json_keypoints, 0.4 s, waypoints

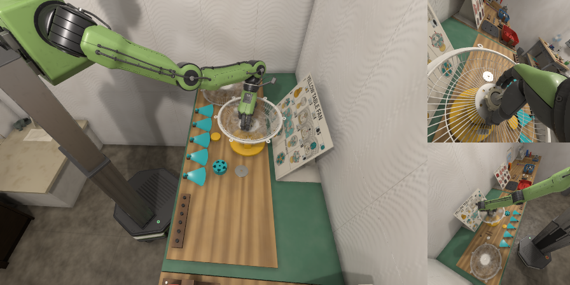R 434 -527 167, 3 0 -100, -97 -26 -3, 75, tips 15 -1 125, 24 88 126, 6 89 125, -10 41 59. Base. Camera -152 -857 887, 44 42 -79, 62 -78 -7
{"arm": {"points": [430.6, -526.8, 286.5, 480.0, -514.6, 167.9, 388.2, -539.3, 165.2], "thumb": [15.4, -1.4, 124.8], "index": [24.4, 88.2, 126.1], "middle": [6.4, 89.4, 125.3], "ring": [-10.2, 41.1, 59.0]}, "base": [0.0, 0.0, 0.000]}

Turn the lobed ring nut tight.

{"arm": {"points": [432.1, -528.6, 294.5, 485.6, -514.1, 175.5, 382.5, -540.0, 173.5], "thumb": [15.3, -3.9, 124.7], "index": [24.3, 97.7, 125.6], "middle": [6.3, 97.1, 125.1], "ring": [-10.2, 40.1, 65.0]}, "base": [0.2, 0.0, 0.000]}
